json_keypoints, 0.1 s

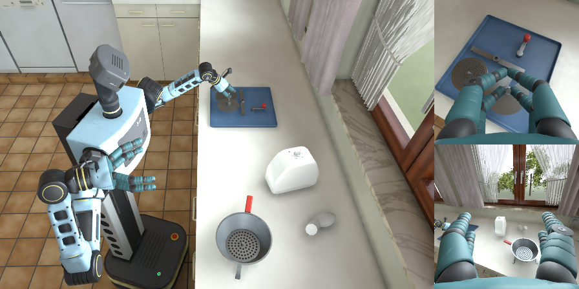R 311 -255 1464, 77 63 -7, 63 -77 -7, 112, tips 19 -66 131, 19 66 131, -19 66 131, -19 -66 131. L 336 602 1075, 47 44 -77, 68 -73 0, 0, tips 19 7 130, 19 -6 130, -19 -9 132, -19 13 131. Base. Camera 646 -721 2124, -19 66 -73, 96 29 1
{"right": {"points": [218.7, -331.1, 1472.7, 269.8, -204.1, 1469.0, 352.6, -306.1, 1459.5], "thumb": [18.6, -65.8, 131.2], "index": [18.6, 65.7, 131.2], "middle": [-18.6, 65.7, 131.2], "ring": [-18.6, -65.7, 131.2]}, "left": {"points": [279.5, 549.8, 1166.9, 342.4, 594.9, 1074.7, 328.7, 609.5, 1074.7], "thumb": [18.6, 7.5, 130.4], "index": [18.6, -5.7, 130.3], "middle": [-18.6, -9.4, 131.6], "ring": [-18.6, 12.7, 131.3]}, "base": [0.0, 0.0, 0.000]}

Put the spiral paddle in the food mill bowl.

{"right": {"points": [218.8, -331.3, 1472.6, 269.9, -204.4, 1468.9, 352.7, -306.3, 1459.4]}, "left": {"points": [309.0, 522.7, 1181.4, 376.9, 559.8, 1089.1, 365.0, 576.0, 1089.1], "thumb": [18.6, 6.5, 129.5], "index": [18.6, -2.7, 129.3], "middle": [-18.6, -2.6, 128.7], "ring": [-18.6, 6.6, 129.2]}, "base": [-0.1, 0.1, 0.000]}
